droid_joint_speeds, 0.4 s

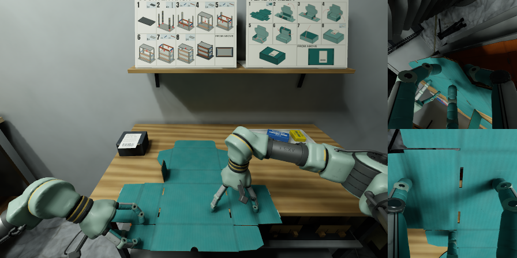R joints 83 32 -86 104 -132 111 155, 484 -133 15, 0 0 -100, 51 86 0, 142, tips 0 -82 147, 71 41 146, -71 41 146. L joints 31 60 -34 127 -110 83 114, 370 171 17, 5 -68 -73, 5 73 -68, 44, tips 0 30 146, 26 -15 147, -26 -15 147. Torso joints 281. Base. Head 0 31. Camera 114 1 520, 86 0 -52, 0 -100 0

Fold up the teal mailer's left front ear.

[0.00, 0.00, 0.00, 0.00, 0.00, 0.00, 0.00, 0.00, 0.000, -0.001, -0.003, 0.003, 0.001, 0.001, 0.000, 0.000, 0.000, 0.35, -0.16, -0.02, 0.15, -0.06, 0.25, 0.33, 0.69, 0.000, 0.000, 0.000, 0.000, 0.000, 0.000, 0.000, 0.000, 0.000, 0.000, 0.000, 0.000, 0.000, 0.00, 0.00]
